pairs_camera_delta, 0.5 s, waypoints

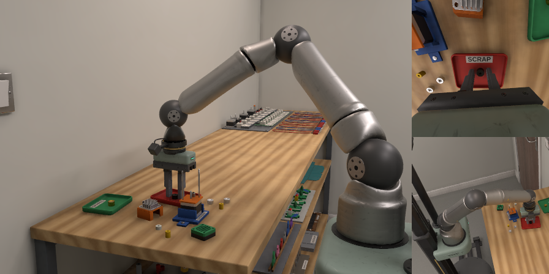R -86 157 1208, 0 98 20, -90 -9 44, 28. Camera 414, 0 -98 -20

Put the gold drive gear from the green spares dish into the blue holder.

position x=-10 y=-22 z=-8 rotation rx=+0.2 ry=-0.5 rz=+0.2
